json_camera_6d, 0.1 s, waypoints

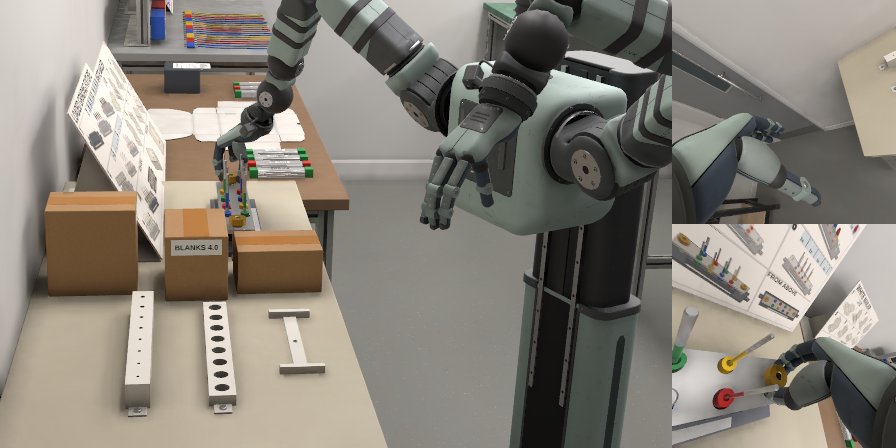R -207 -95 2224, -2 95 33, -83 -20 52, 23, tips 11 22 104, 20 58 105, 5 56 105, -9 36 47. L 136 -18 1238, -4 94 33, 72 -21 66, 81, tips 13 10 103, 18 -89 104, 3 -89 105, -11 -90 102. Base. Camera 718, 4 -94 -33
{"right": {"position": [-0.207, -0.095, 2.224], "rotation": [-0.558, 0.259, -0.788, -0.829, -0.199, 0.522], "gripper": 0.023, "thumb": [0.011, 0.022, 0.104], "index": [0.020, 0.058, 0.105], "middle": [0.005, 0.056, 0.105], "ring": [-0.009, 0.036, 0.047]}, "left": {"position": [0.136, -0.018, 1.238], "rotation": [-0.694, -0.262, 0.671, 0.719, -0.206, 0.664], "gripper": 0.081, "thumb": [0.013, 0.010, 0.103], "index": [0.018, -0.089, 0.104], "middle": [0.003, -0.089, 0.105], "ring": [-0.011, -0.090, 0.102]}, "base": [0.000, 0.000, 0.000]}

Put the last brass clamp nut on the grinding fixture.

{"right": {"position": [-0.208, -0.097, 2.220], "rotation": [-0.992, 0.020, -0.123, -0.122, -0.327, 0.937], "gripper": 0.008, "thumb": [0.016, 0.033, 0.102], "index": [0.019, 0.051, 0.104], "middle": [0.005, 0.051, 0.103], "ring": [-0.009, 0.037, 0.047]}, "left": {"position": [0.136, -0.016, 1.236], "rotation": [-0.689, -0.264, 0.674, 0.724, -0.208, 0.658], "gripper": 0.081, "thumb": [0.013, 0.010, 0.103], "index": [0.018, -0.089, 0.104], "middle": [0.003, -0.089, 0.105], "ring": [-0.011, -0.090, 0.102]}, "base": [0.000, 0.000, 0.000]}
